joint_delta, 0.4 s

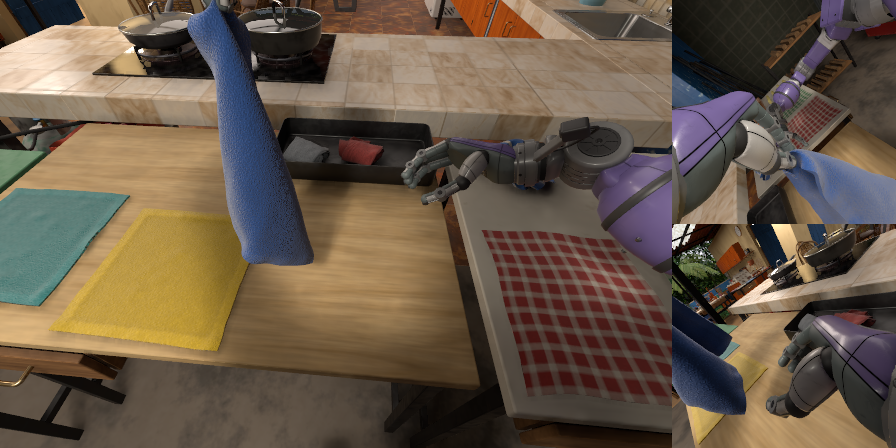R joints 71 55 -46 91 -57 51 -173, 524 -132 992, -32 82 -47, 93 36 0, 42, tips 15 19 125, 21 75 125, 4 76 125, -13 75 122. L joints 130 38 -69 70 135 -94 -60, 503 110 1242, 4 -23 -97, 29 93 -21, 0, tips 16 -40 125, 21 -56 126, 2 -50 126, -13 -47 122. Torso joints 426. Base. Head 0 49. Camera 166 0 1305, 66 0 -75, 0 -100 0

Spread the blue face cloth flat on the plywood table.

R480457534478498529501501t500500500i500500500m500500500r500500500 L492481513484528426425500t501476490i499513495m502509495r500500500 B500500500 E500500
